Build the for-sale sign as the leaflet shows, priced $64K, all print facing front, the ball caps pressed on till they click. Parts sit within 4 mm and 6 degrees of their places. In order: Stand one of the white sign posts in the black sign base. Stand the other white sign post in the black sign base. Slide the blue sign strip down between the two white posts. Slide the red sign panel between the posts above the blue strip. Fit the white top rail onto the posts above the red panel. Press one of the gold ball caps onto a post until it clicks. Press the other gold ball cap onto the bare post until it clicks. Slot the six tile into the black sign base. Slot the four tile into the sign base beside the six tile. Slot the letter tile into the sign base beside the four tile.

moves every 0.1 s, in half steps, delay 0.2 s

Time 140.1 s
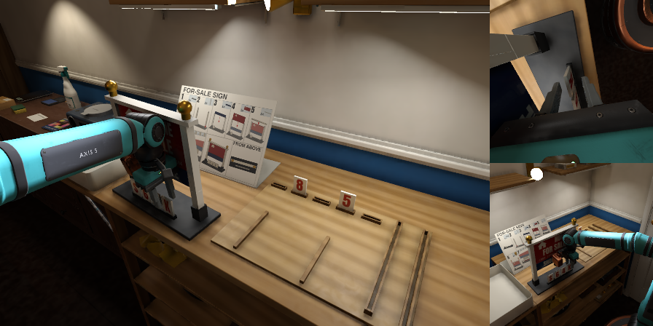C531 R436632421505600506438507422040

R485448481509500494500
R467436457514500488500
R447434433519500487500
R438434419520500489500
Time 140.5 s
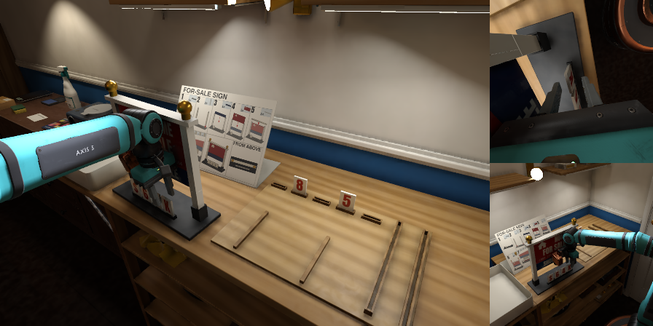C531 R436628420506600507438509422040

R434434417520500491500
R434432417520500493500
R435432421519500495500
R439434424517500497500
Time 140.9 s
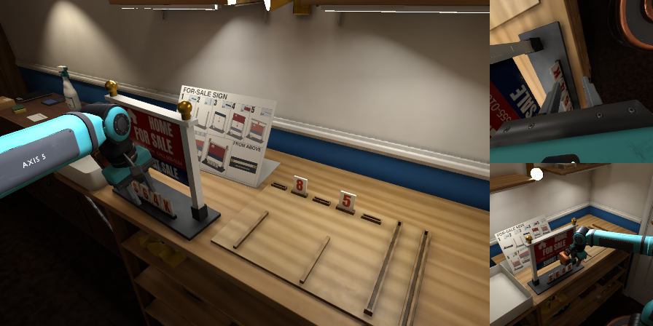C531 R426617408513597518439522424040

R447444435515500497500
R458456450511500498500
R473472469508500499500
hold
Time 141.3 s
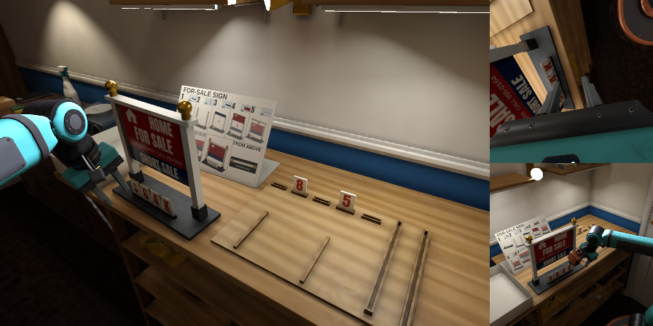C531 R416606395516595528440532427040

hold
R498498500
hold
hold
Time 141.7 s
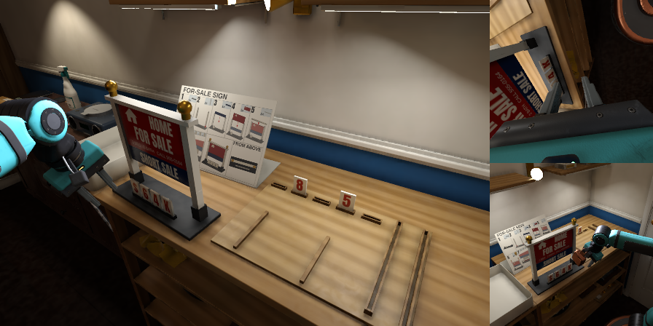C531 R413603391516594532440535428040

hold
hold
R498498500
hold
hold
R498500500
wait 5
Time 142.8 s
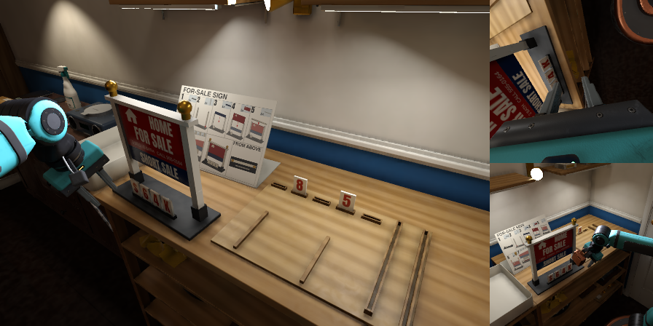C531 R413603392516594531440534428040

hold
hold
hold
hold
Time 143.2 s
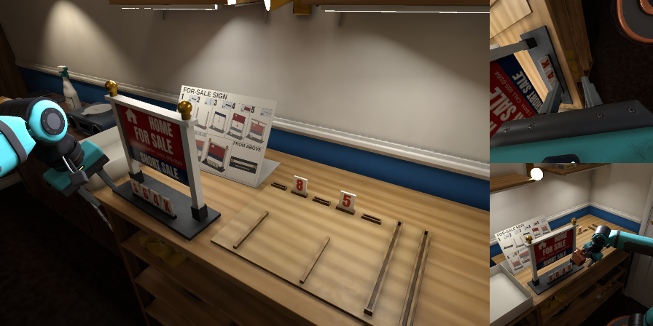C531 R413603392516594531440534428040

hold
hold
hold
hold
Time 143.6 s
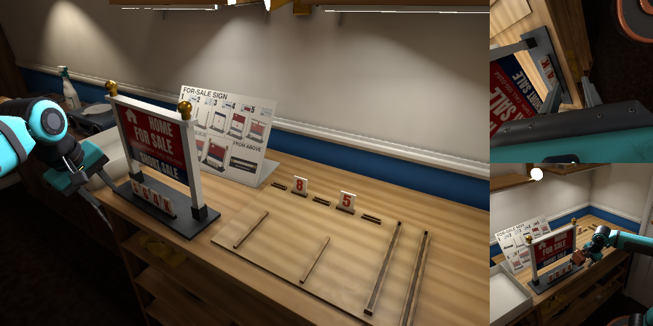C531 R413603392516594531440534428040

done
